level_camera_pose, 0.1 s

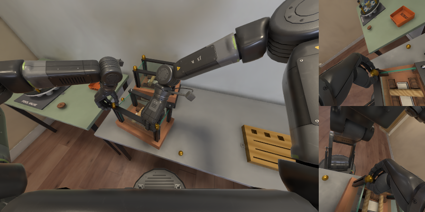R -14 439 235, 1 100 0, -59 0 -81, 19, tips 14 28 124, 21 65 126, 4 60 125, -13 56 121, -28 59 109. L -234 436 357, 18 98 -3, 98 -18 -13, 18, tips 16 -30 124, 21 -64 125, 4 -62 126, -12 -57 122, -27 -60 110. Base. Head 0 51. Camera 654, 0 79 62, 100 0 0
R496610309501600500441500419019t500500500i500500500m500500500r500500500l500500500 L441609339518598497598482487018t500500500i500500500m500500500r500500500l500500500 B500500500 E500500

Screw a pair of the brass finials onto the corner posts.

R497610309501600500410500457004t502510498i500493498m500496499r500499500l500499500 L442609339515598490581482444004t500488497i499508498m500504499l500501500
